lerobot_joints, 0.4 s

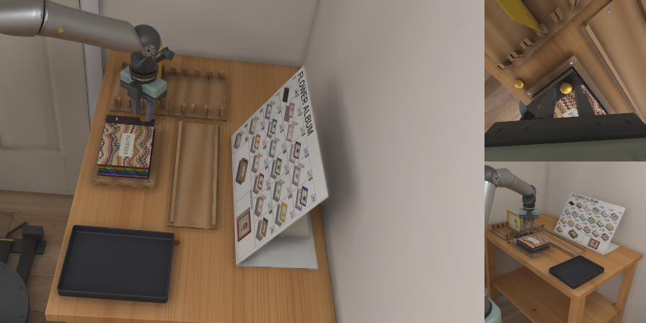R joints -40 28 -16 87 8 67 145, 522 266 79, 0 1 -100, 84 -54 -1, 31. Torso joints 331. Camera 633 -842 1093, 10 69 -72, 99 -1 13
{"j1.pos": -40.1, "j2.pos": 27.6, "j3.pos": -15.8, "j4.pos": 86.8, "j5.pos": 8.3, "j6.pos": 66.7, "j7.pos": 145.2, "grip.pos": 28, "t1.pos": 330.6}

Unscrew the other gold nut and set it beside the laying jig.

{"j1.pos": -43.8, "j2.pos": 29.2, "j3.pos": -21.1, "j4.pos": 88.2, "j5.pos": 11.2, "j6.pos": 64.7, "j7.pos": 169.2, "grip.pos": 28, "t1.pos": 330.6}
